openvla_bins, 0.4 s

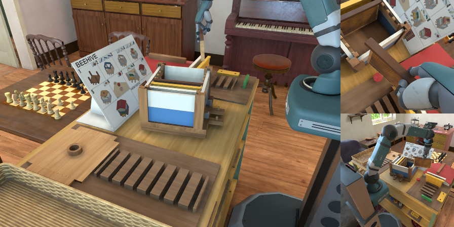R 189 -361 1167, 60 71 38, -80 47 38, 0, tips 25 77 97, 22 119 118, 5 40 64. Base. Camera 611, 0 -85 -53

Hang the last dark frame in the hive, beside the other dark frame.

125 126 128 129 103 111 0 128 128 128 128 128 128 128 128 128 128 128 128
